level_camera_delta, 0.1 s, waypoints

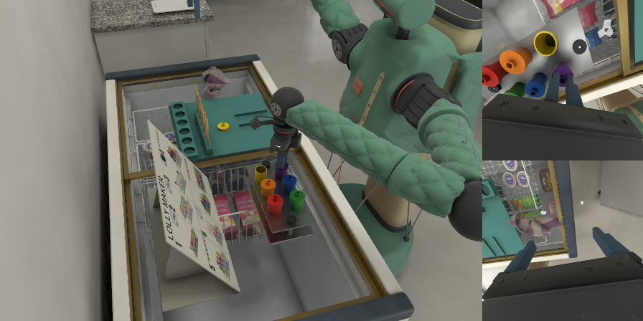R -189 634 1605, 0 100 0, -32 0 95, 110. L 121 802 880, 0 100 1, 40 -1 92, 13. Base. Camera 906, 0 67 74, 100 0 0

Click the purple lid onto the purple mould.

R500500501500500500500 L500503500500500500487 B500499500
